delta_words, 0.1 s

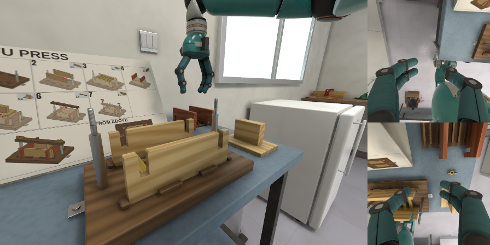R 35 11 457, -1 100 0, 82 1 57, 58, tips 0 -45 146, 12 31 147, -12 30 147. L -358 -93 -15, 0 100 0, 81 0 59, 44, tips 0 31 146, 12 -30 147, -12 -30 147. Base. Head -36 15. Camera 181, 0 26 97, 100 0 0

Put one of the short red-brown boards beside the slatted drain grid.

R right 15 down 14 away 51 tipaway 0 close 16t500511500i500495500m500495500 L right 0 open 1t500500500i500500500m500500500 B500500500
